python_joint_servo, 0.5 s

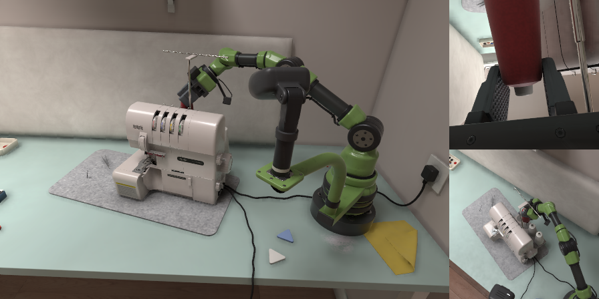R joints -13 56 41 -121 -64 134, 485 213 284, 37 65 -67, -87 49 -1, 38. Camera -202 713 581, 61 -62 -49, -69 -72 4
arm.servo_j([-0.231, 0.973, 0.710, -2.108, -1.115, 2.336])
arm.gripper.move(0.038)

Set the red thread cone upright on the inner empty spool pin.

arm.servo_j([-0.231, 1.038, 0.930, -1.999, -0.881, 1.992])
arm.gripper.move(0.000)
